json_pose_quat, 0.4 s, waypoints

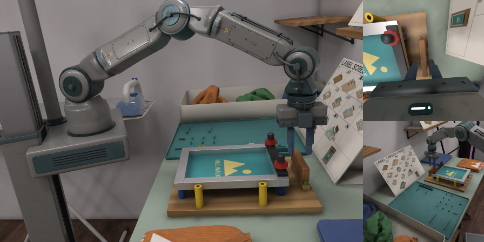R 590 -407 905, 1 1 -100, 94 -35 0, 32. Base. Camera 148 -1045 1256, 20 93 -32, 96 -25 -10
{"arm": {"position": [0.590, -0.407, 0.905], "rotation": [0.004, -0.820, -0.572, -0.006], "gripper": 0.032}, "base": [0.000, 0.000, 0.000]}

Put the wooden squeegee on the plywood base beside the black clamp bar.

{"arm": {"position": [0.591, -0.407, 0.962]}}
